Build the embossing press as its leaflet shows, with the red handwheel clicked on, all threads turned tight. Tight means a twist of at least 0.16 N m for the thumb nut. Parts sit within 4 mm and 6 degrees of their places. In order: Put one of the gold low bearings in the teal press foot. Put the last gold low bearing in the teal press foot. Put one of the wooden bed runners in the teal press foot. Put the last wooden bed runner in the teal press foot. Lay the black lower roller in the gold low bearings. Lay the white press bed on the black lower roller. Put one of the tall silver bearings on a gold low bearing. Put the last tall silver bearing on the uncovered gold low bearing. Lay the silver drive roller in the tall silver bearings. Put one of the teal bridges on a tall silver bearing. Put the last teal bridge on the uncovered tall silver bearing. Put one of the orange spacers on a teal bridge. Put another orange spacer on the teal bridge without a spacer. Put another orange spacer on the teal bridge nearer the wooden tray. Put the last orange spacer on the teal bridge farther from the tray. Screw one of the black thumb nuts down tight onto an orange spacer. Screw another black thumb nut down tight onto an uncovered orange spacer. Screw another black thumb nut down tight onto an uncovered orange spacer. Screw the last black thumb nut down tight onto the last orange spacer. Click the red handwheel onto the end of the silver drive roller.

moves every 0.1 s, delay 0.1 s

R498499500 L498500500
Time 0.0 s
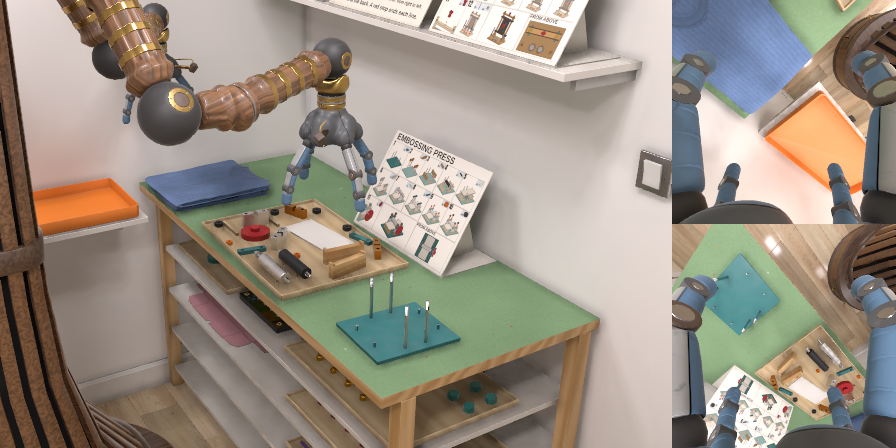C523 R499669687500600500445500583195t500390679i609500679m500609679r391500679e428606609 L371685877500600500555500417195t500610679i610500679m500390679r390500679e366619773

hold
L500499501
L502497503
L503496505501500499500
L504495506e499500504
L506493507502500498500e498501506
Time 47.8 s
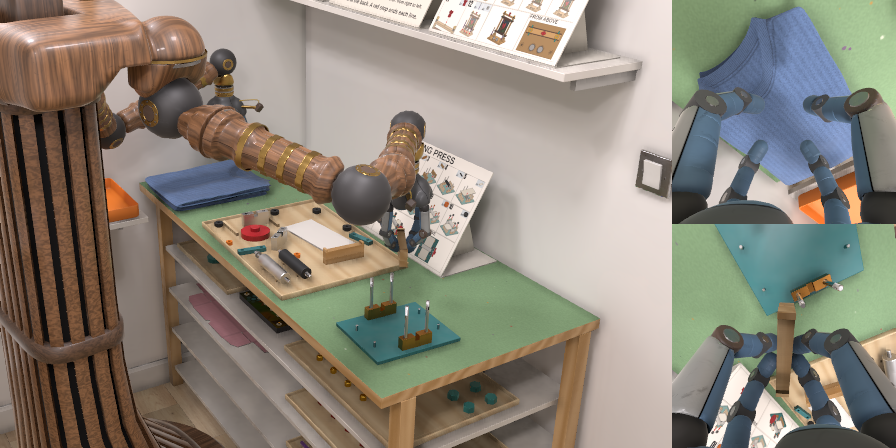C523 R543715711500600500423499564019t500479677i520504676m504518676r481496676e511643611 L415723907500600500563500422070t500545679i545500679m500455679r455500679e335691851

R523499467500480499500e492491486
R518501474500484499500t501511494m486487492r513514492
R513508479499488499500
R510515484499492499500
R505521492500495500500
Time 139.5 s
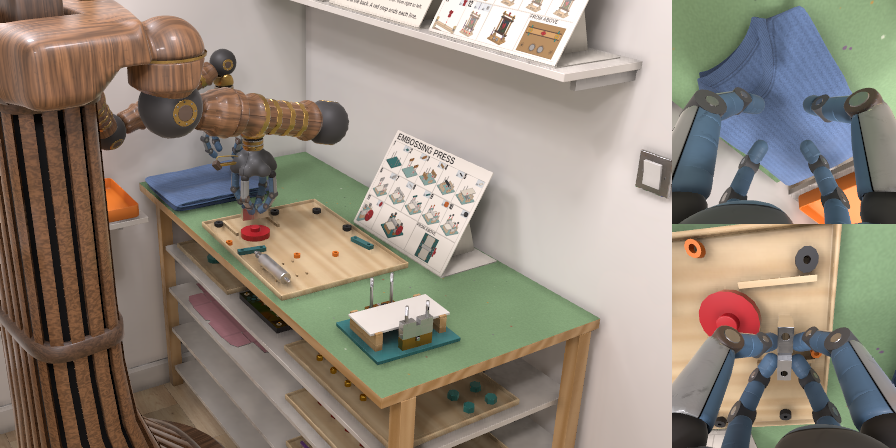C523 R443740834500600500534500594023t500479678i522503678m502522677r480497678e495651745 L415724907500600500563500422070t500545679i545500679m500455679r455500679e335691851

R513467477t500509496i488494494m496488494r511505494e520485483
R522475464500500500500t500510495i486493493m495486493r513506493e528489470
R528483455i486493492m495485492r514506493e532493460
R530488450t500510494e531495456
R531491448499499500500i486492492e529495453
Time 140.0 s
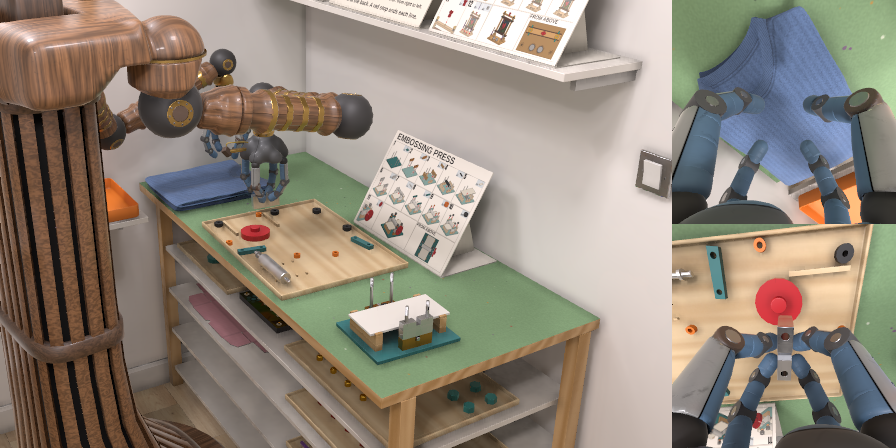C523 R454726817500600501534499594023t500479678i522502678m502521677r480498677e508643731 L415724907500600500563500422070t500545679i545500679m500455679r455500679e335691851

R531491449e527494450
R531490449i486491493m494486493r513507493e523494450
R531491448498499500500e520494449
R531491448e518492446
R531491448i486491493m493486493r513508493e515491444
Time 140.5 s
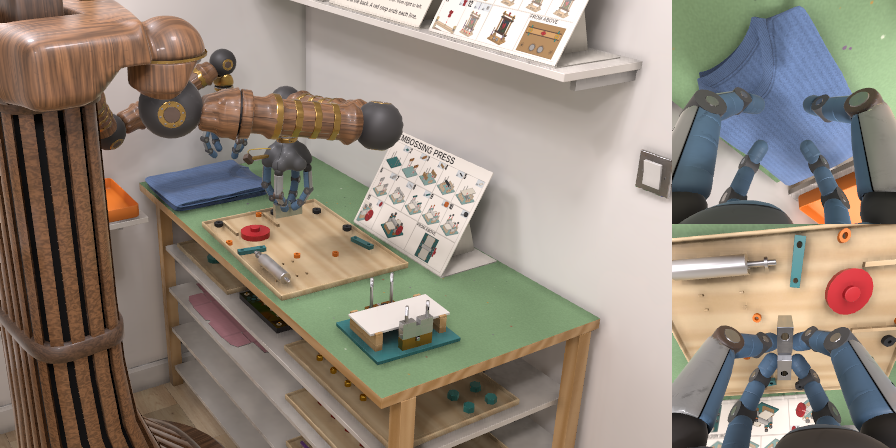C523 R470722792500600501533499594023t500479678i522502678m502521677r480498677e523639702 L415724907500600500563500422070t500545679i545500679m500455679r455500679e335691851

R532491449e511491444
R531491449499499501500i486490492e508489441
R531491448e504489440
R532492448i486489492m492486492r513509493e500489440
R531493449e496490442
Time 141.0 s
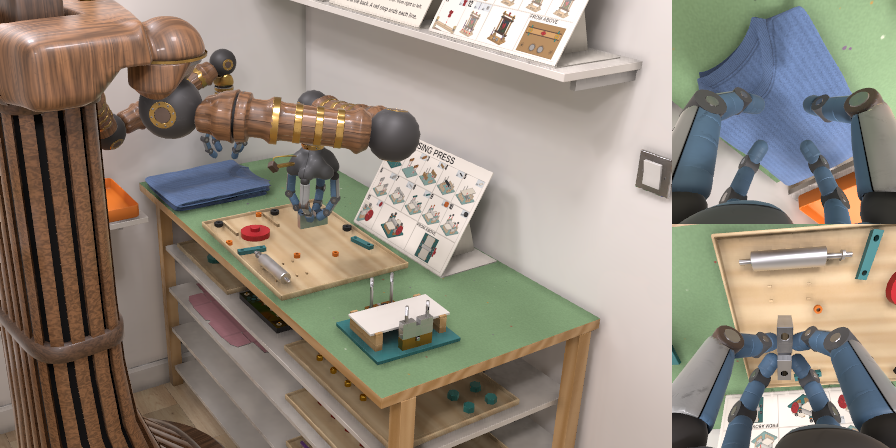C523 R489716761500600501532499595023t500479678i522502678m502521677r480498678e529633668 L415724907500600500563500422070t500545679i545500679m500455679r455500679e335691851

R531493449499499500500e492490443
R531494448e489488442
R531495449m491486493r513510493e485489444
R531496449e482489446
R531497449
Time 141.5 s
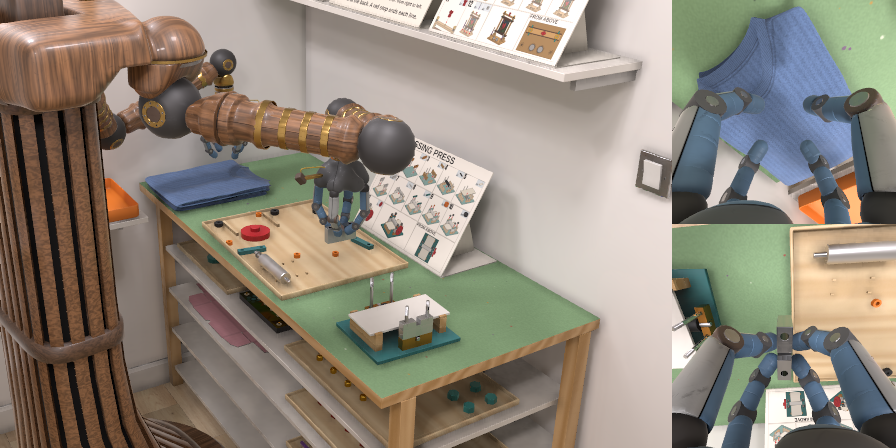C523 R507713732499600501531499595023t500479678i522501678m502521677r480498678e523627633 L415723907500600500563500422070t500545679i545500679m500455679r455500679e335691851

R530498449499499500500
R531497450m490486492r513511493e476489455
R530499451e476490461
R527501455500500499500e477496468
R518507469e485501481
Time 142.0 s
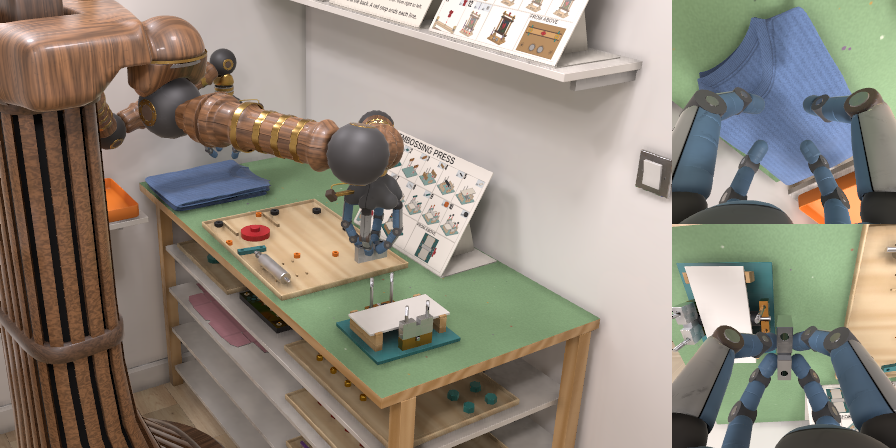C523 R524713704499600501530500596023t500479678i522501678m502521678r480498678e509622605 L415724907500600500563500422070t500545679i545500679m500455679r455500679e335691851

R510512483
R504509493
R500503499t501511494m489486491r514511492
hold
hold
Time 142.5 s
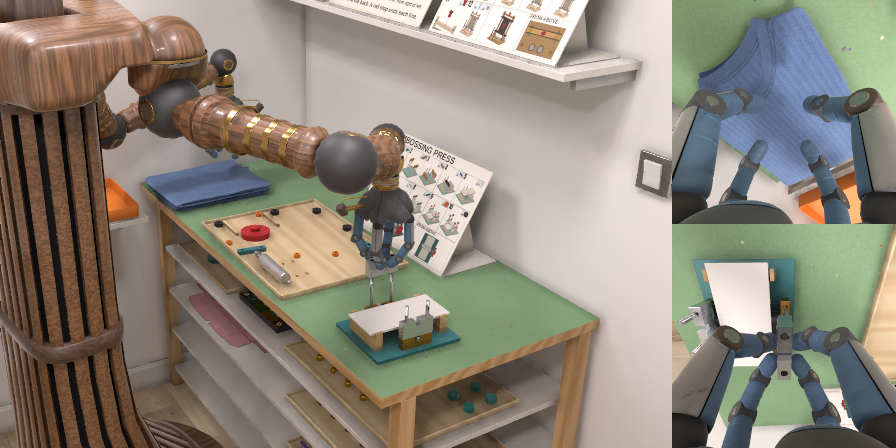C523 R529717698500600501530499596023t500479678i522501678m502521677r480498678e504623598 L415724907500600500563500422070t500545679i545500679m500455679r455500679e335691851

hold
hold
R498499500
R498499501
hold
hold
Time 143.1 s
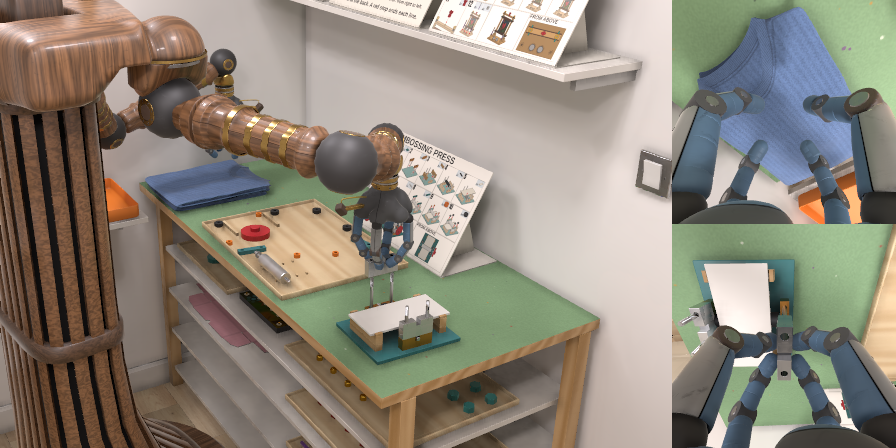C523 R528717698500600501530500596023t500479678i522501678m502521677r480498678e504623598 L415724907500600500563500422070t500545679i545500679m500455679r455500679e335691851

hold
R499502500499499500500
R500505500499498500500
R501506500
R500506500
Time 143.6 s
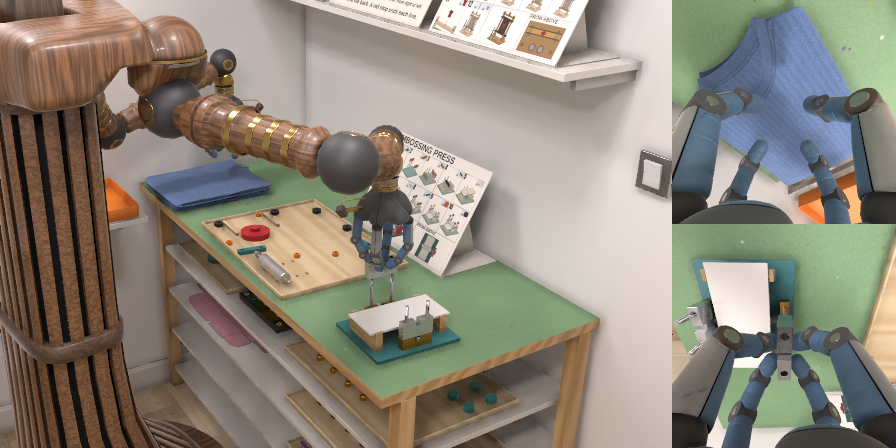C523 R528719698500600500528500596023t500479678i522501678m502521677r480498678e505624599 L415724907500600500563500422070t500545679i545500679m500455679r455500679e335691851

hold
hold
hold
R497502498
R496501497t501511495m489486493r513511493
R500501500t501511495
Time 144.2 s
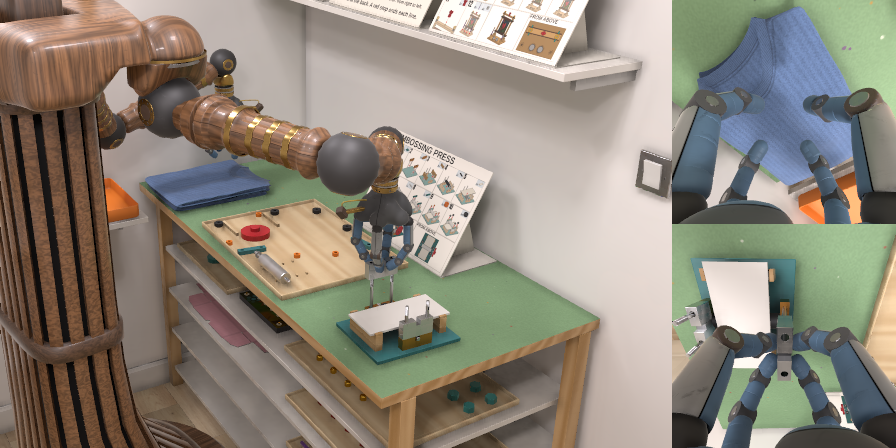C523 R528719698500600499528501596023t500479677i522502677m502522677r480498677e505625599 L415724907500600500563500422070t500545679i545500679m500455679r455500679e335691851

R504501502t501511495
R501501502t501511494
R496501501t501511494
R498498498500500500500t501511493
R502498496t501511494
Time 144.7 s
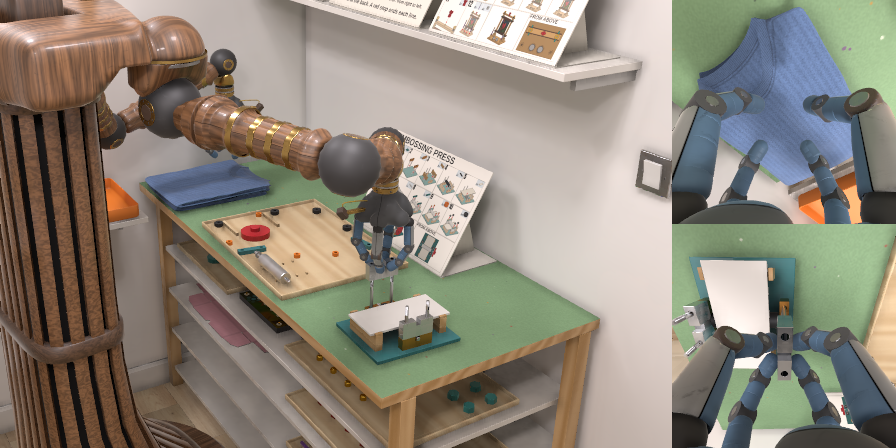C523 R529720699500600499528501596023t500479678i522502677m501522677r480498678e506625600 L415724907500600500563500422070t500545679i545500679m500455679r455500679e335691851

R501498500t501511494
R498499504t501511494
R497499499t501511494
R497499494t501511494
R498500496t501511494
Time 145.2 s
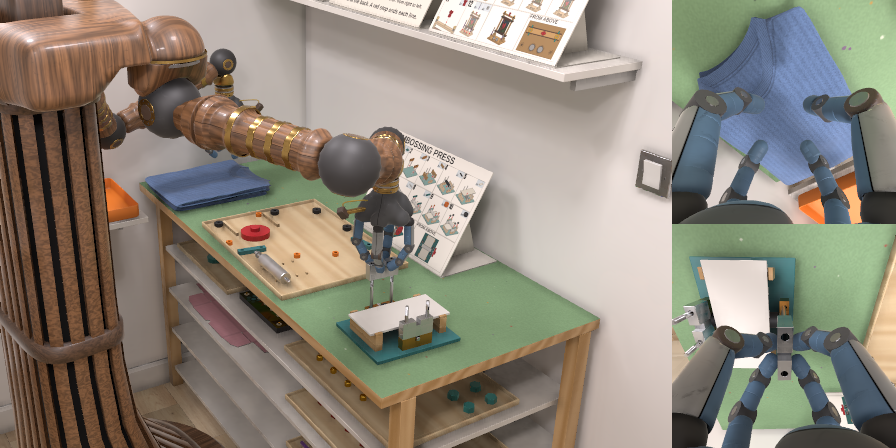C523 R529720698500600499528501596023t500479678i522502677m502522678r480498678e506625600 L415724907500600500563500422070t500545679i545500679m500455679r455500679e335691851

R498501500t501511494m489485492
R498501501t501511494
Rt501511494r514511492
Rt501511494
Rt501511494
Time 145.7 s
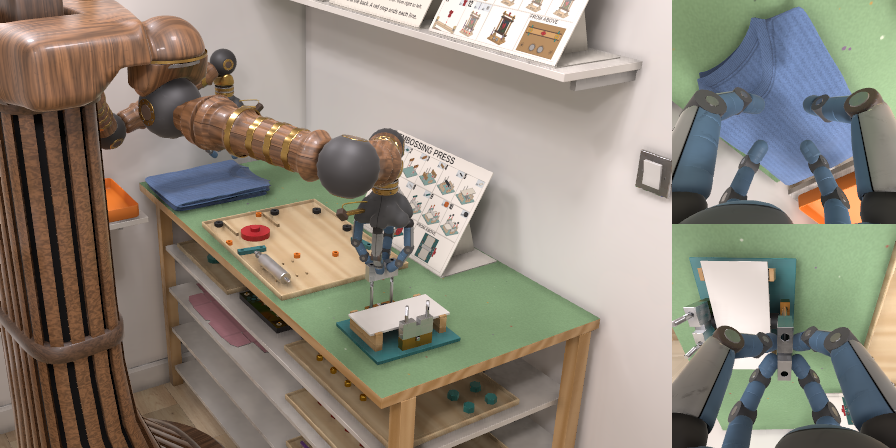C523 R529721698500600499528501596023t500479678i522502677m501522678r480499678e505626600 L415724907500600500563500422070t500545679i545500679m500455679r455500679e335691851

R499500500t502511494
R499504500t502511494e503500503
R499509499t502511494
R499511499t502511494
R498510499t502511494
R498506499t502511494
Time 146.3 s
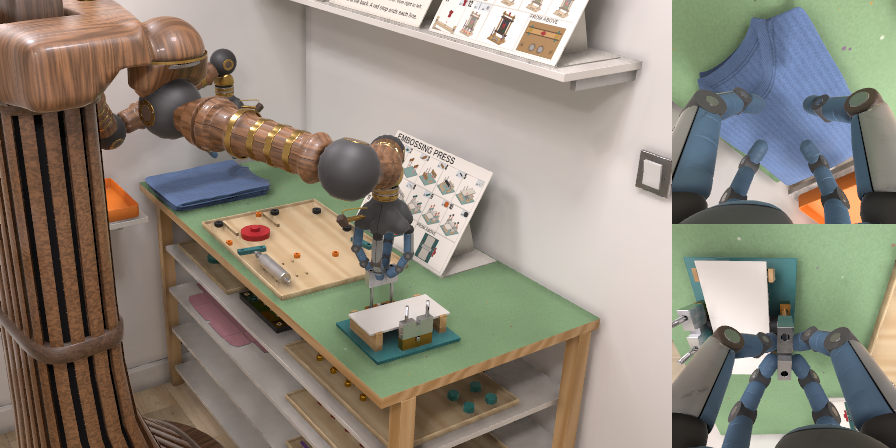C523 R529725698500600499528501596023t500479678i522502677m502522677r480498678e506627600 L415724907500600500563500422070t500545679i545500679m500455679r455500679e335691851

Rt502511494
Rt502511494i487489493
Rt502511494
R498503499t502511494
R497502498t502511494
R496501498t502511494
R499501500t502511494
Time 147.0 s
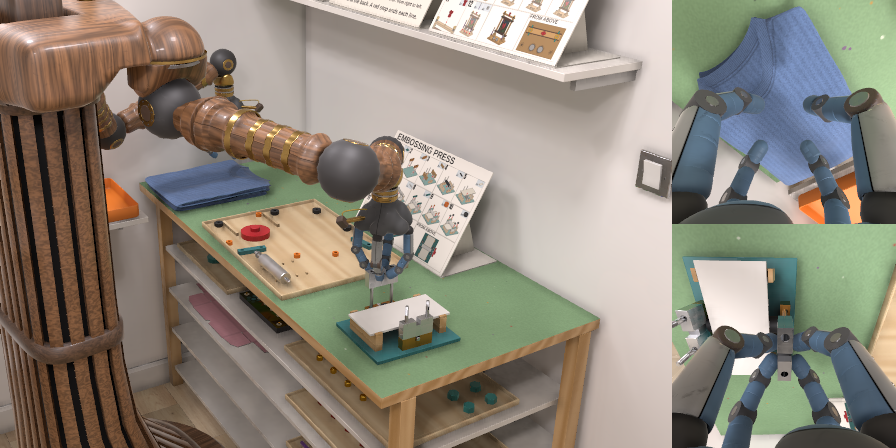C523 R529725698500600499528500596023t500479677i522502677m501522677r480499678e505628600 L415724907500600500563500422070t500545679i545500679m500455679r455500679e335691851

R501501501t502511494
R499501501t502511494
R496500501t502511494
R498498498t502511494m489485491
R501498497t502511494
